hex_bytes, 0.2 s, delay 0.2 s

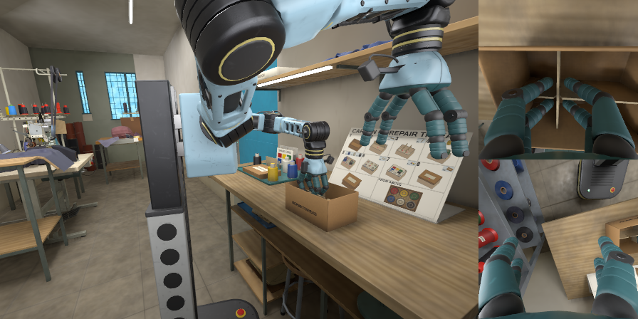R 270 59 359, 0 100 0, -20 0 98, 112, tips 19 -66 131, 19 66 131, -19 66 131, -19 -66 131. L 244 288 733, -2 100 5, 44 5 -90, 15, tips 19 16 131, 19 -15 131, -19 -15 131, -19 15 131. Base. Camera 354, -1 20 98, 100 5 0

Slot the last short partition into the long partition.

800800800800800800000800800800800800800800800800800800800800800787800800800D69800800800800800800800800800800800800800800800
